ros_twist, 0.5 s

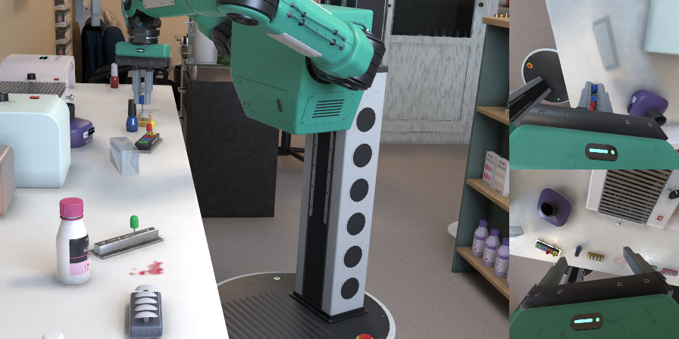R 471 -335 1060, 0 0 -100, 0 -100 0, 110. L 471 12 919, 4 5 -100, 78 -62 0, 12. Base. Camera 1091 1423 1218, -53 -80 -28, -84 54 5

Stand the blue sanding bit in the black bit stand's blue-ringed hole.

right_twist: {linear: {x: 0.000, y: -0.001, z: 0.000}, angular: {x: 0.00, y: 0.00, z: 0.00}}
right_gripper: {position: 0.110}
left_twist: {linear: {x: -0.078, y: -0.139, z: -0.095}, angular: {x: 0.01, y: -0.01, z: 0.00}}
left_gripper: {position: 0.007}
cmd_vel: {linear: {x: 0.000, y: 0.000}, angular: {z: 0.000}}
